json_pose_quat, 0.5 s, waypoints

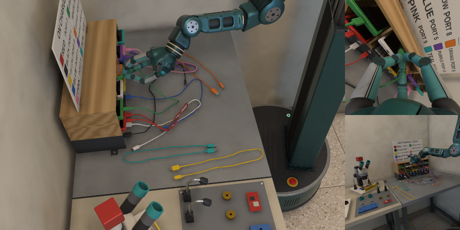R 559 253 197, 92 21 -34, 36 -80 47, 1, tips 0 -8 152, 9 5 154, -8 4 153. Base. Camera 245 1081 1058, 13 -61 -78, -99 -14 -6
{"arm": {"position": [0.559, 0.253, 0.197], "rotation": [0.085, 0.761, 0.301, 0.568], "gripper": 0.001, "thumb": [0.000, -0.008, 0.152], "index": [0.009, 0.005, 0.154], "middle": [-0.008, 0.004, 0.153]}, "base": [0.000, 0.000, 0.000]}

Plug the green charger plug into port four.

{"arm": {"position": [0.524, 0.243, 0.121], "rotation": [0.072, 0.784, 0.314, 0.531], "gripper": 0.000, "thumb": [0.000, -0.005, 0.151], "index": [0.003, 0.002, 0.151], "middle": [-0.003, 0.002, 0.151]}}
